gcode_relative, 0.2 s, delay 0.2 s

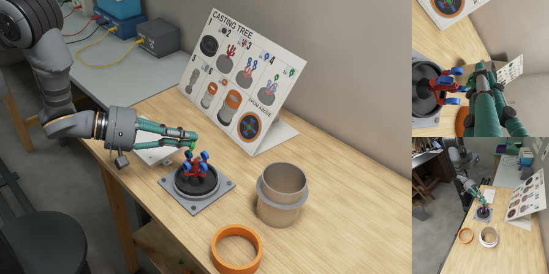R 416 -543 999, 80 -53 -28, 45 23 86, 10. Base. Camera 10 -1053 1575, 50 56 -66, 75 -66 1

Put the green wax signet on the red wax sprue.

G91 G1 X-4.0 Y-6.8 Z-4.6 A3.9 B-10.6 C-4.8 S0.1
